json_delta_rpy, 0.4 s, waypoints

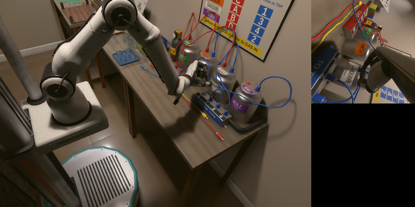R 774 -100 164, 90 -30 -31, 32 95 3, 2, tips 25 49 154, 26 81 156, 9 65 88, -14 62 79, -32 60 71. Base. Camera 69 -696 866, 36 59 -72, 87 -50 2

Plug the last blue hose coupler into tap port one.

{"arm": {"position": {"x": 0.5, "y": -1.3, "z": 1.0}, "grip": 0.00, "thumb": {"thumb_x": 1.0, "thumb_y": 7.7, "thumb_z": -2.4}, "index": {"index_x": 1.0, "index_y": -8.1, "index_z": -4.1}, "middle": {"middle_x": 0.0, "middle_y": -1.0, "middle_z": 0.0}, "ring": {"ring_x": -0.4, "ring_y": -0.1, "ring_z": 0.1}, "little": {"little_x": 1.0, "little_y": 0.0, "little_z": 1.0}}}
